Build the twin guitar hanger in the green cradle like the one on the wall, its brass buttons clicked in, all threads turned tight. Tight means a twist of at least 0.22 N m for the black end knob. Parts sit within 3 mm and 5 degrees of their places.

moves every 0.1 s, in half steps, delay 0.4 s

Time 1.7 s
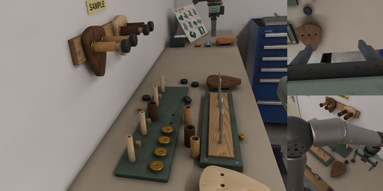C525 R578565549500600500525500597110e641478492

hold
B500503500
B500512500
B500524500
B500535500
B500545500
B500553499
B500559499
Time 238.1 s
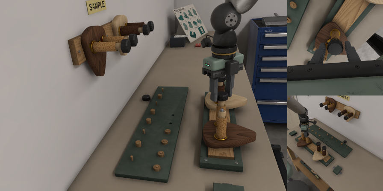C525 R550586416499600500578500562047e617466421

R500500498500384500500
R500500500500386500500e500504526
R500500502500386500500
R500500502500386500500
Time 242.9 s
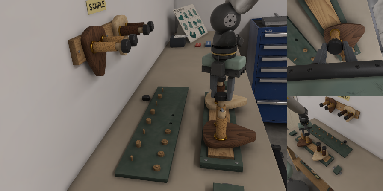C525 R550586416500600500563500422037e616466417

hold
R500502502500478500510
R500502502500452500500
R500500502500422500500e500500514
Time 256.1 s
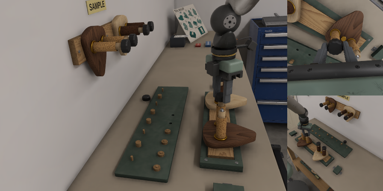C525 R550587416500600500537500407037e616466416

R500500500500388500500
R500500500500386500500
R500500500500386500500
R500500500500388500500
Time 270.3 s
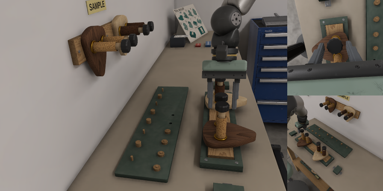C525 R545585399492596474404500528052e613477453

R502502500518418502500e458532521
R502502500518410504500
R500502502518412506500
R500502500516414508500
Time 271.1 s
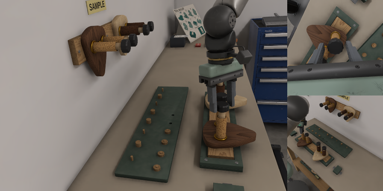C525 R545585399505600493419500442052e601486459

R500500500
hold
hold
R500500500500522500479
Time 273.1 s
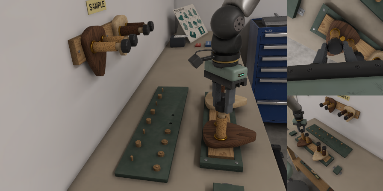C525 R545586399500600500479500598037e609469426

R498500502498612500500
R500500502500612500500
R500500502500612500500
R500500502500612500500
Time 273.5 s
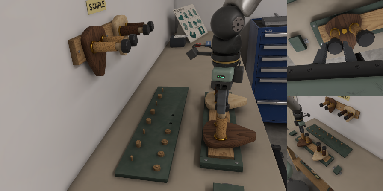C525 R545586399500600500561500580037e610468421

R500500502500612500500
R500500502500612500500e502498492
R500500502500608500500
R500500502500590500500
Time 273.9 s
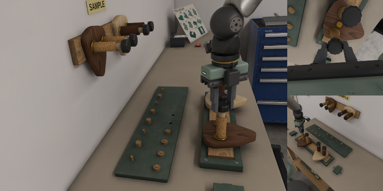C525 R545586399500600500600500506037e611468416

R500500502500566500500
R502500502500536500500
hold
hold
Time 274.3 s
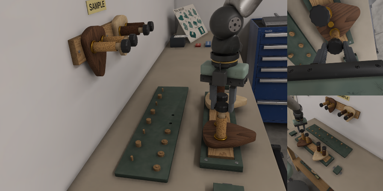C525 R545586399500600500572500431037e611467414

R502500502500478500510
R502500502500452500500
R500500500500422500500
R500502500500396500500
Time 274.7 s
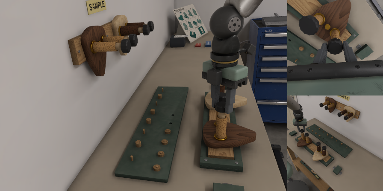C525 R545586399500600500554500416037e611467414

R500500500500386500500
R500500500500384500500e498502520
R500500498500386500500
R500500500500386500500
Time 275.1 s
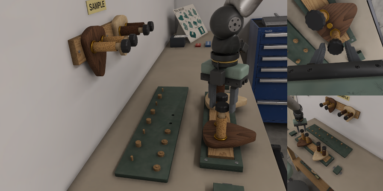C525 R545586399500600500579500439047e611467414

R500500500500386500500
R500500500500386500500e496504524
R500500500500384500500
R500500500500384500500
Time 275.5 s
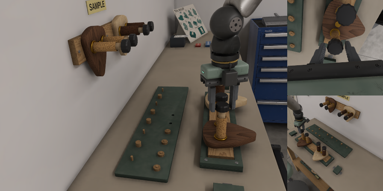C525 R545586399500600500598500522047e611468418

R500500500500386500500
R500500500500386500500e493510536
R500502500500386500500
R500500502500386500500
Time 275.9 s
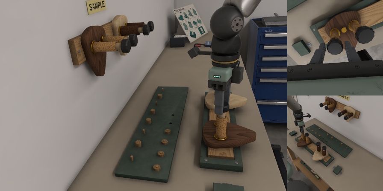C525 R545586399500600500535500594047e610469424

R500500500500384500500
R500500500500384500500e487520550
R500500500500386500500
R500500500500386500500
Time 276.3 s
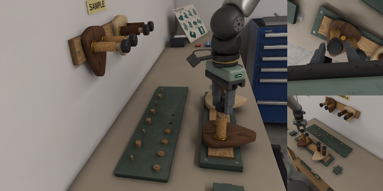C525 R545586399500600500450500587047e608471432

R500500498500386500500
R500502500500386500500e479538564
R500502500500388500500
R500500500500388500500
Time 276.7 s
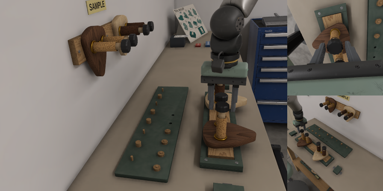C525 R545586399500600500401500516047e606476443

R500500500500386500500
R500500502500386500500e477556558
R500500500500386500500
R500500498500388500500
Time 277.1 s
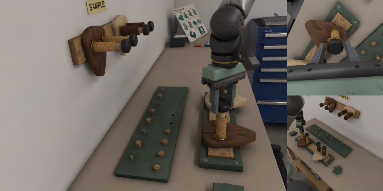C525 R545586399500600500424500435047e601485456

R500502500500408500500
R500502500500438500484
R502500500500488500500
R500500500500534500500e506486492
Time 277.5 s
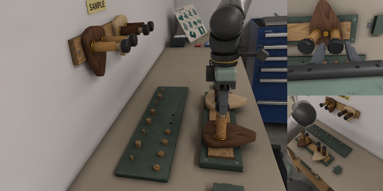C525 R545586399500600500502500400047e596497468

R500500500500574500500
R500500500500602500500
R500500500500614500490
R500500500500616500500e523448450
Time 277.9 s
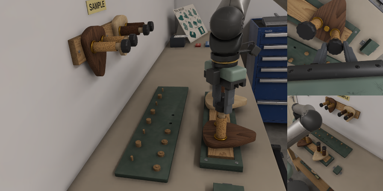C525 R545586399500600500535500406037e594500470

R500500500500616500500
R500500500500614500500
R500500500500614500500
R500500500500614500500
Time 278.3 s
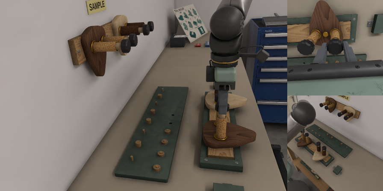C525 R545586399500600500467500406037e598490462

R500500500500614500500e517466442
R500500500500614500500
R500500500500614500500
R500500500500614500500
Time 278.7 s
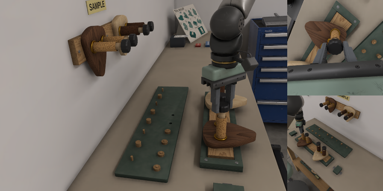C525 R545586399500600500403500476037e604477446

R500500500500614498500
R500500500500614498500e507490464
R500500500500614500500
R500500500500614500500
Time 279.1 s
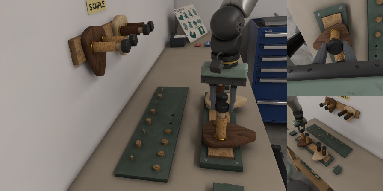C525 R545586399500600500420500560037e608471433

R500500500500614500500
R500500500500614500500
R500500500500614500500e502496484
R500500500500616500500
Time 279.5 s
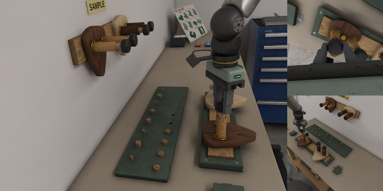C525 R545586399500600500495500600037e609469425

R500500500500614500500
R500500500500614500500
R500500500500614500500
R500500500500616500500
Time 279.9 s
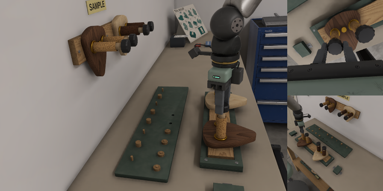C525 R545586399500600500566500575037e610468421

R500500500500616500500
R500500500500610500500
R500500500500590500500
R500500500500566500500
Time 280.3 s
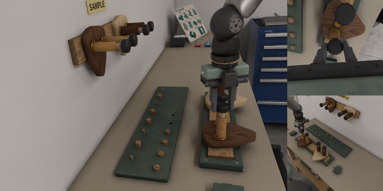C525 R545586399500600500599500486037e611468416

R500500500500536500500
R500500500500512500500
hold
hold
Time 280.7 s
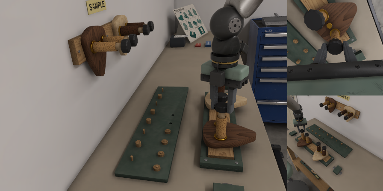C525 R545586399500600500563500422037e611467413

R500500500500478500510e500500510
R500500500500452500500
R500500502500422500500
R500500500500398500500
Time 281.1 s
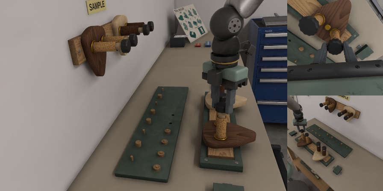C525 R545586399500600500554500416037e611467413

R500500500500388500500
R500500500500386500500
R500500500500386500500
R500500500500386500500e496504524
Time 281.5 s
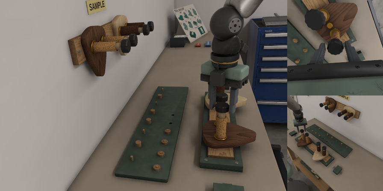C525 R545586399500600500580500440047e611467415

R500500500500384500500
R500500502500384500500
R502500500500386500500
R500500500500386500500
